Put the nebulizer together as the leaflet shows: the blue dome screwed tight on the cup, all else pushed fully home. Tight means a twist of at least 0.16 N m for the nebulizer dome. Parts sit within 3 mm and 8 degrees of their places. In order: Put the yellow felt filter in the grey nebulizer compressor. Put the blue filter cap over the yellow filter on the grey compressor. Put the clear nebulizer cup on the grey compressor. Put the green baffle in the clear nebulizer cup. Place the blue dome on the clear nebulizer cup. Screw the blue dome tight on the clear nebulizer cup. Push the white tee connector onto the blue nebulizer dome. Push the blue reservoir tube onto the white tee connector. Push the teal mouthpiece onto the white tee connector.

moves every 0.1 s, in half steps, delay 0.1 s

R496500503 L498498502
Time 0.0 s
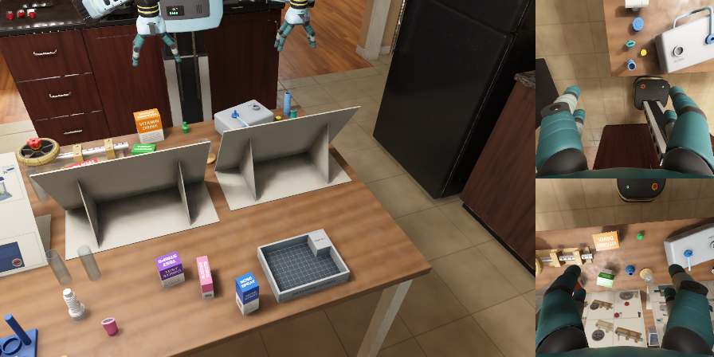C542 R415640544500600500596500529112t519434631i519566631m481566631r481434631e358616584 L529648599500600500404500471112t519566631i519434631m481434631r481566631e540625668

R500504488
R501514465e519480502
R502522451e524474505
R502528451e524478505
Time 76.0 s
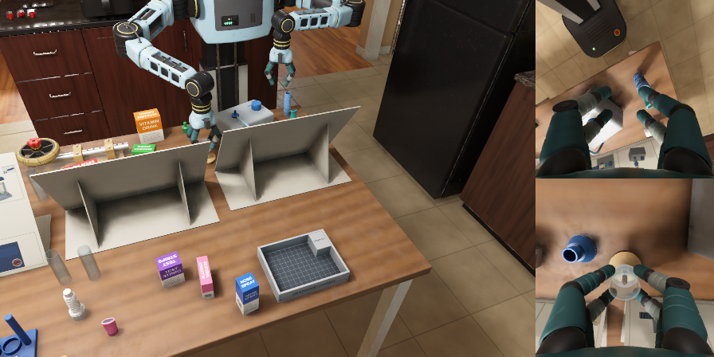C542 R452702517500600500590500544023t519480631i519519632m481519632r481481632e391633561 L516682593500600499599500487034t519525631i519475631m481475631r481525630e582629633

Rt500510496i500482493m500482493r500518493
Rt500515494i500477490m500477490r500523490
Rt500513495i500479491m500480491
hold
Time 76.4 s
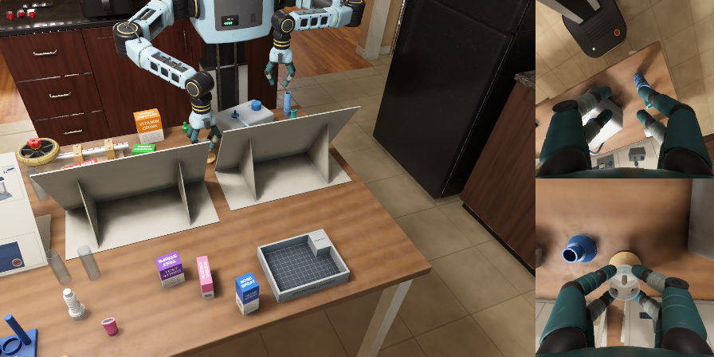C542 R452703517500600500590500544018t519482630i519517631m481516630r481483631e391633561 L516682593500600499599500487034t519525631i519475631m481475631r481525630e582629633

hold
R500488502
R500476502
R500460502
R501446504500498500500
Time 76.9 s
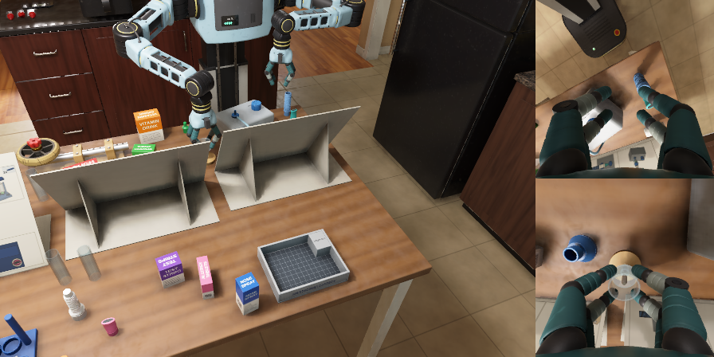C542 R452701517500600500590500544018t519482630i519517631m481516630r481483631e391632561 L516682593500600499599500487034t519525631i519475631m481475631r481525630e582629633

R504426507500496500500
R509408513500494502500
R520394527500492502500
R531392543500490502500e509460494
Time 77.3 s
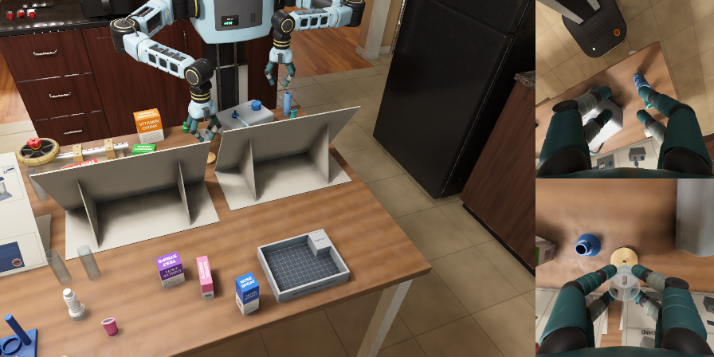C542 R453689518500600499589501546018t519482630i519517631m481516630r481483631e390628561 L516682593500600499599500487034t519525631i519475631m481475631r481525630e582629633

R548404566502488502500
R560422584502488502500
R571448598503488504500
R577470605503488504500
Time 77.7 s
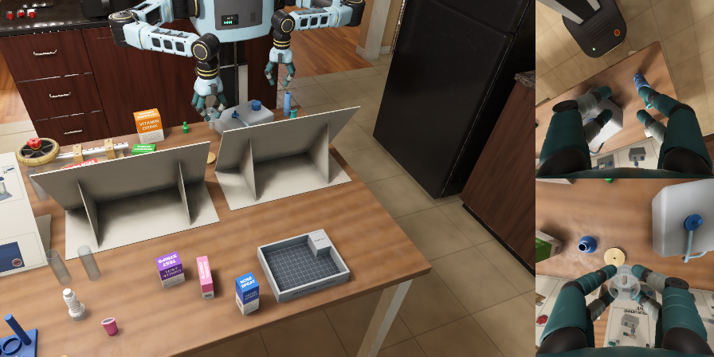C542 R460674527499600500586501551018t519482630i519517631m481516630r481483631e392623560 L516682593500600499599500487034t519525631i519475631m481475631r481525630e582628633

R579490608503488504500
R579504608502488502500
R571512596502490502500
R557516580502492500500
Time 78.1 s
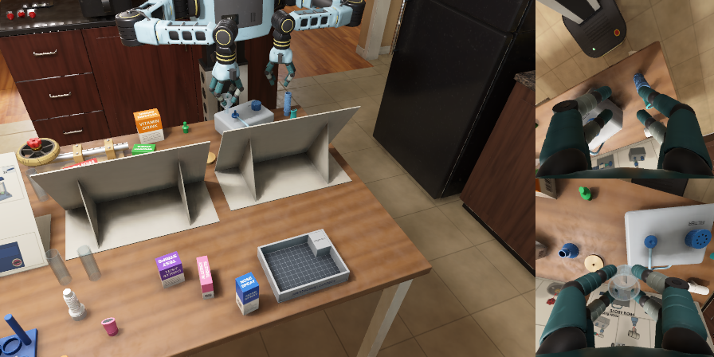C542 R473672544497600500582503557018t519482630i519517631m481516630r481483631e400623558 L516682593500600499599500487034t519525631i519475631m481475631r481525630e582628633

R537512554502494500500e533500493 Le500502500
hold
hold
hold
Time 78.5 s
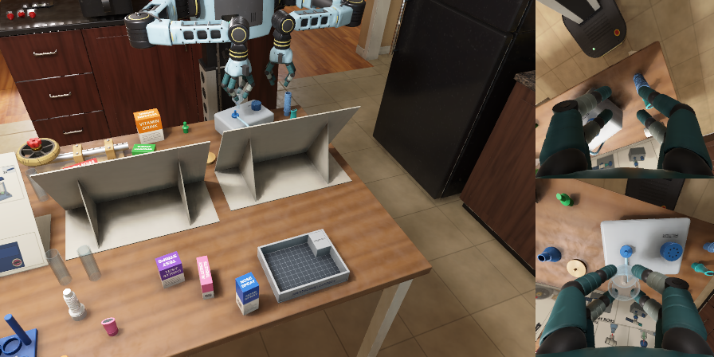C542 R479674552497600500581502559018t519482630i519517631m481516630r481483631e404623557 L516682593500600499599500487034t519525631i519475631m481475631r481525630e582629633

hold
R489510515
R481520526500500498500
R477526529
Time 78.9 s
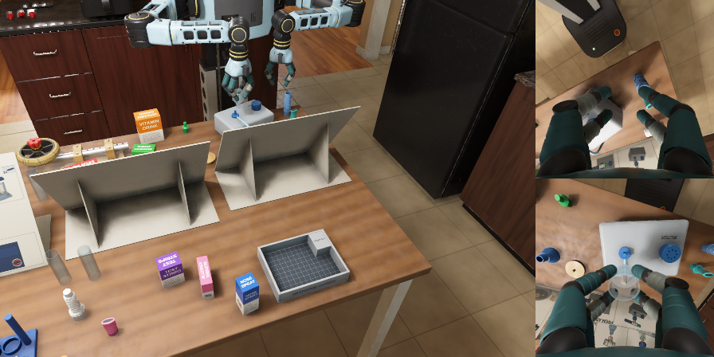C542 R478676554497600501580502559018t519482630i519517631m481516630r481483631e403623557 L516682593500600499599500487034t519525631i519475631m481475631r481525630e582629633

R482524522
hold
hold
hold
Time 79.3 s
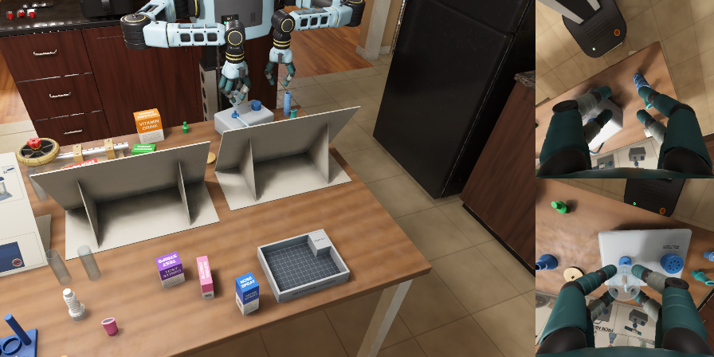C542 R476679556498600501580501559018t519482630i519517631m481516630r481483631e401625558 L516682593500600499599500487034t519525631i519475631m481475631r481525630e582629633

hold
R498500502
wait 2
R500508502498500500500
R500516502
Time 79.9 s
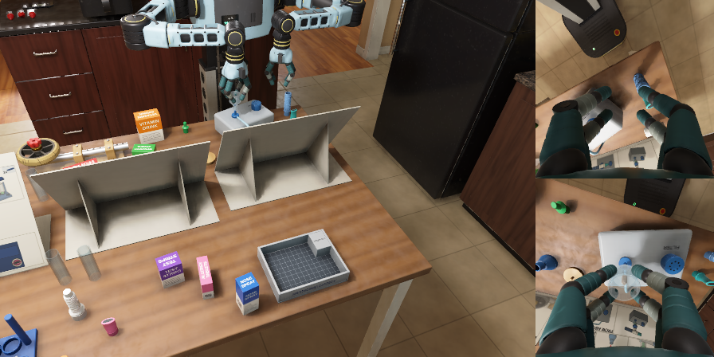C542 R476679556498600501580502559018t519482630i519517631m481516630r481483631e400625558 L516682593500600499599500487034t519525631i519475631m481475631r481525630e582629633

R500522502
R498522502
R498520502498500500500
R498516502
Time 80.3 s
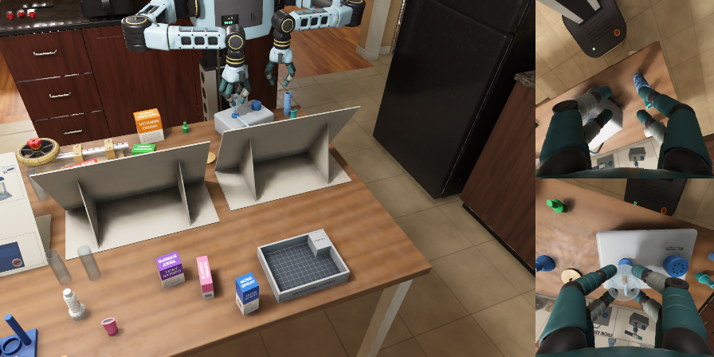C542 R476683556497600500580502559018t519483630i519517631m481516630r481483631e401626558 L516682593500600499599500487034t519525631i519475631m481475631r481525630e582629633

R500516502
R500514502
Rt499511496i501480491m501481492r501522490
R500510500
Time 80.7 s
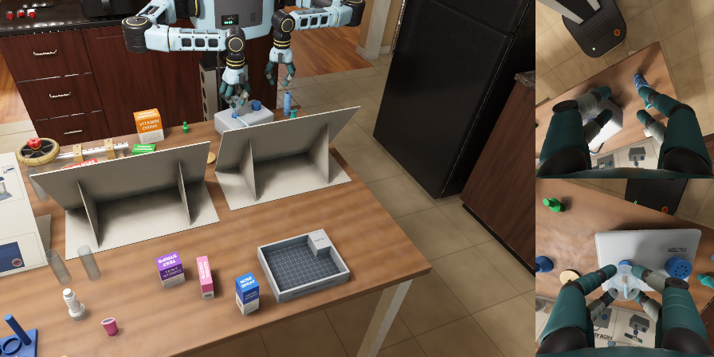C542 R476684556497600499580503559018t519483630i519516630m481516630r481483631e401627558 L516682594500600499599500487034t519525631i519475631m481475631r481525630e582629633

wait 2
R500502500
R500496500
R500494500
hold
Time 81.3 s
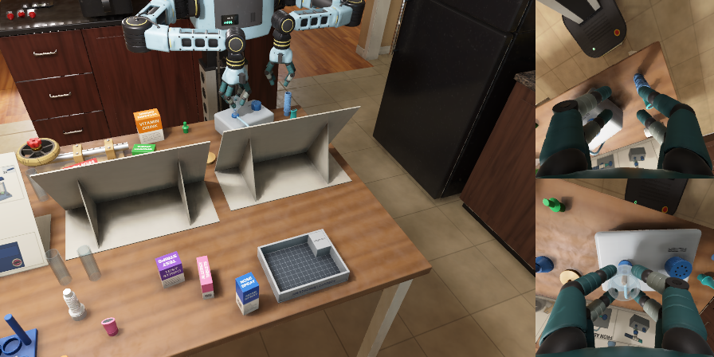C542 R476684556497600499580503559018t519482630i519517630m481516630r481483631e401627558 L516682593500600499599500487034t519525631i519475631m481475631r481525630e582629633

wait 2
Rt500506498i501489496m501490496r501511496
Rt500499500i500500499m500499500r500501500
Rt500498500i500502500m500502500r500498500
Rt500496500i500504500m500504500r500496500
Rt500492500i500509500m500510500r500491500
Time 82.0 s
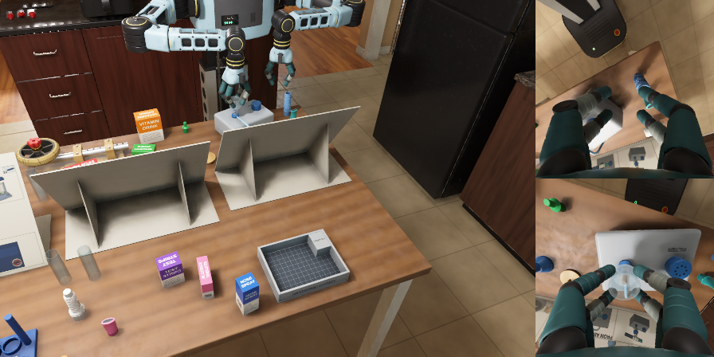C542 R476684556497600499580503559024t519480630i519520631m481519631r481480631e401627558 L516682593500600499599500487034t519525631i519475631m481475631r481525630e582629633

Rt499490501i500510500m500511500r500490500
Rt499493501m500508500r500493500
Rt500498500i500503500m500503500r500497500
Rt500501500
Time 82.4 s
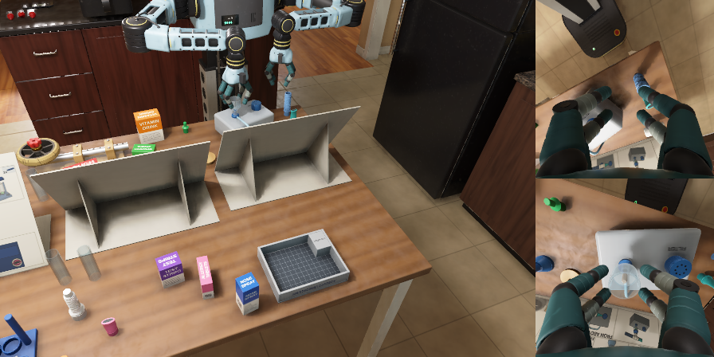C542 R476684556497600499580503559041t519472631i519529631m481528631r481472631e401627558 L516682593500600499599500487034t519525631i519475631m481475631r481525630e582629633

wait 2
R498488502t500495500i500504500m500505500r500495500
R500476502
R500460502
R500448502
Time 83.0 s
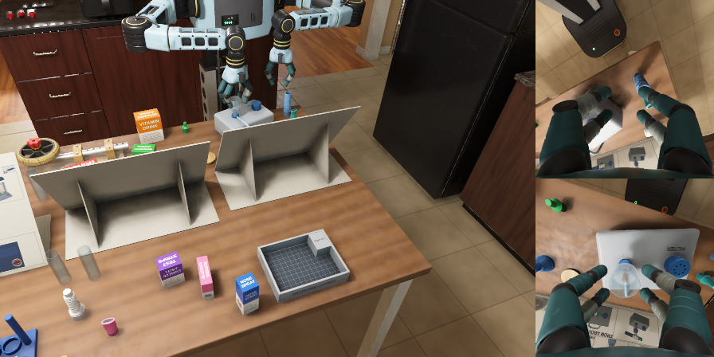C542 R476682556497600499580503559047t519468631i519531631m481532631r481468631e401625558 L516682593500600499599500487034t519525631i519475631m481475631r481525630e582629633

R492438502
R478436502
R451446500
R422466500
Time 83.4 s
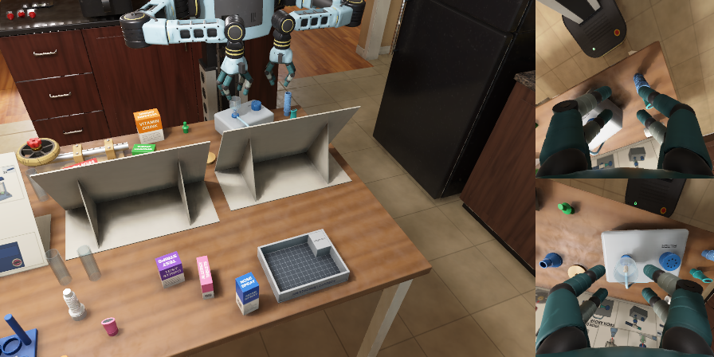C542 R474672556498600499580503559049t519467631i519532631m481533631r481467631e398622558 L516682593500600499599500487034t519525631i519475631m481475631r481525630e582629633

R399494496
R385522495502500498500
R381546496
R383560495
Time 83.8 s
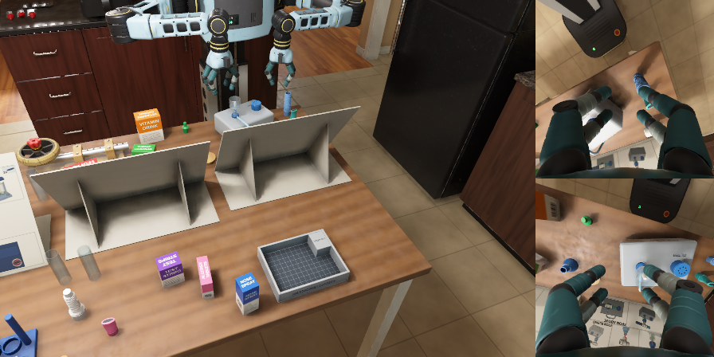C542 R459671555499600499580501559049t519467631i519532631m481533631r481467631e381623566 L516682593500600499599500487034t519525631i519475631m481475631r481525630e582629633

R389572496
R395582497
R408592498500500500500
R420600498
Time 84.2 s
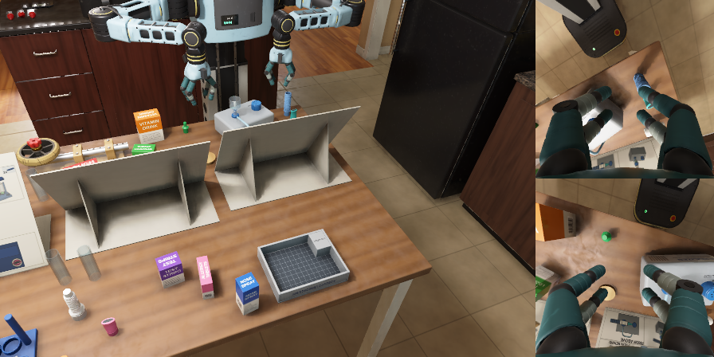C542 R441683554499600500580501559049t519467631i519532631m481533631r481467631e367626578 L516682593500600499599500487034t519525631i519475631m481475631r481525630e582629633

R441596500
R461584500
R480556502
hold
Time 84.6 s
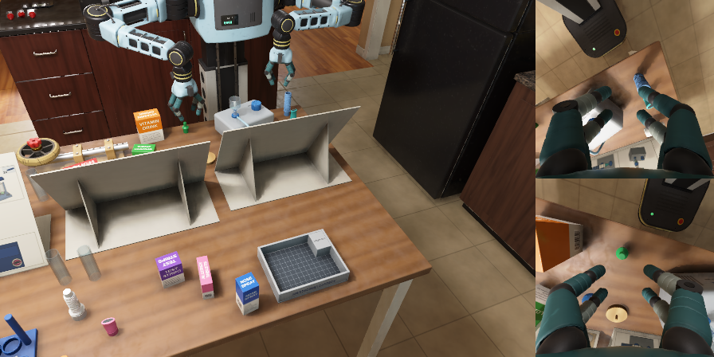C542 R432698554500600500580500559049t519467631i519532631m481533631r481467631e363628583 L516682593500600499599500487034t519525631i519475631m481475631r481525630e582629633

hold
hold
hold
R500514502t500506500i500494500m500494500r500506500
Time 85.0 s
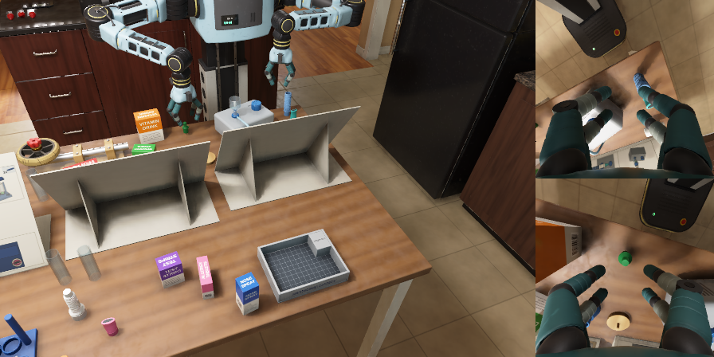C542 R431701554499600500580500559049t519467631i519532631m481533631r481467631e363628583 L516682593500600499599500487034t519525631i519475631m481475631r481525630e582629633

R500530502500500498500t500512500i500488500m500488500r500512500
R501544504t500512500m500488500r500512500
R501546504t500503499i500495499m500494499r500506499
R501532504t500510497i500484495m500483495r500517495
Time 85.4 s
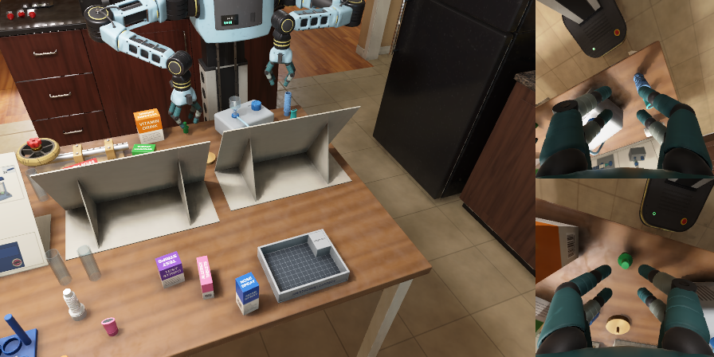C542 R431706554500600500580500559028t519478631i519522631m481523631r481477631e363630582 L516682593500600499599500487034t519525631i519475631m481475631r481525630e582629633

R501518504t500503499i500496499m500496499r500504499
R500506502498502500500t500509498i500488497m500487496r500513496
R500500502t500499501i500501501m500500501r500500501
Rt500497502i500505502m500506502r500494502
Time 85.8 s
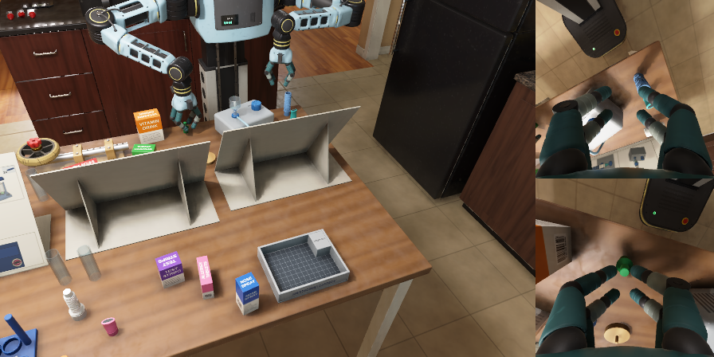C542 R431709554500600500581500559012t519485629i519513628m481513628r481487628e364630582 L516682593500600499599500487034t519525631i519475631m481475631r481525630e582629633

Rt500495502
Rt500502501i500500502m500500502r500501502
Ri500498501m500498501r500503501
Rt500504501i500497501m500496501
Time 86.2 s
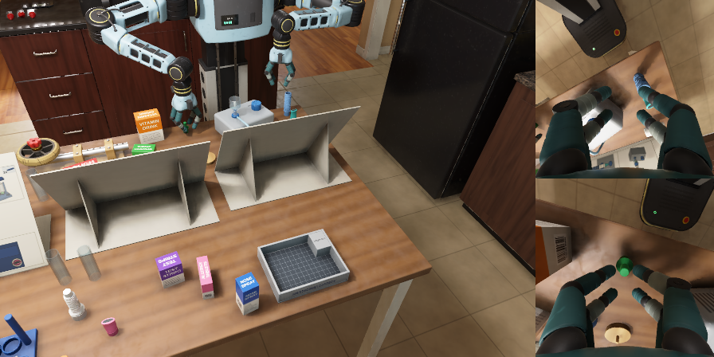C542 R431709554500600499581500559019t519482631i519517631m481517631r481483631e364630582 L516682593500600499599500487034t519525631i519475631m481475631r481525630e582629633

Rt500504500i500496500m500496500r500505500
Rt500505500i500496500m500495500
Rt500502499i500498499m500498499r500502499
Rt500505498i500493497m500493497r500506497
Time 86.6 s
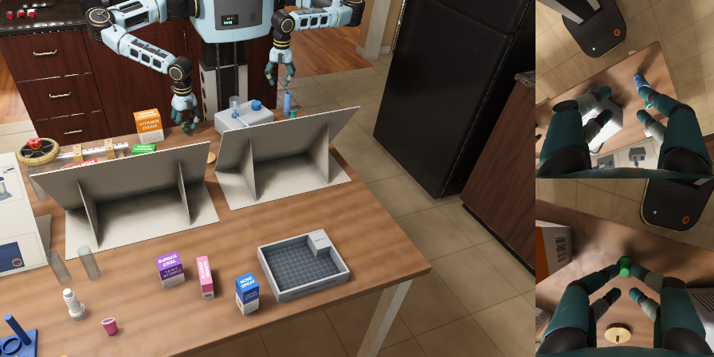C542 R431709554500600499581500559010t518487631i519514631m481512631r481488631e364630582 L516682593500600499599500487034t519525631i519475631m481475631r481525630e582629633

Rt500507497i500489496m500489496r500510496
Rt500508497i500487495m500489495r500511495
Rm500492497r500508497
Rt500508497
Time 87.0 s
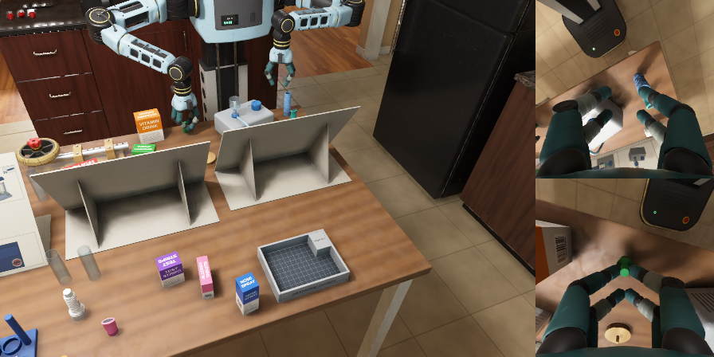C542 R431709554500600499581500559007t518489630i519512630m481506629r481494629e364630582 L516682593500600499599500487034t519525631i519475631m481475631r481525630e582629633

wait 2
R500480502
R503458504
R515432501
R533414501
